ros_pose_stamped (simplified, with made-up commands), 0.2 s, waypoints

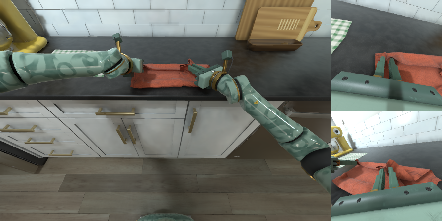R 672 -115 218, 84 53 -13, 53 -85 1, 12. L 712 129 204, 84 -15 -52, -16 -99 1, 13. Base. Head 0 50. Camera 192 0 508, 64 0 -77, 0 -100 0
right_pose: {position: {x: 0.6720, y: -0.1152, z: 0.2181}, orientation: {x: -0.721, y: -0.211, z: -0.635, w: 0.180}}
right_gripper: {position: 0.0120}
left_pose: {position: {x: 0.7117, y: 0.1293, z: 0.2041}, orientation: {x: 0.869, y: -0.070, z: 0.488, w: 0.045}}
left_gripper: {position: 0.0127}
base: {forward: 0.0000, left: 0.0000, turn_left: 0.000}
head: {pan: 0.000, tilt: 0.873}

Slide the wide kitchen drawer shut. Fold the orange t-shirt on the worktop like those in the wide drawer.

right_pose: {position: {x: 0.6636, y: -0.1153, z: 0.2185}, orientation: {x: -0.728, y: -0.211, z: -0.628, w: 0.179}}
right_gripper: {position: 0.0243}
left_pose: {position: {x: 0.7074, y: 0.1293, z: 0.2032}, orientation: {x: 0.871, y: -0.072, z: 0.485, w: 0.041}}
left_gripper: {position: 0.0282}
base: {forward: -0.0001, left: 0.0000, turn_left: 0.000}
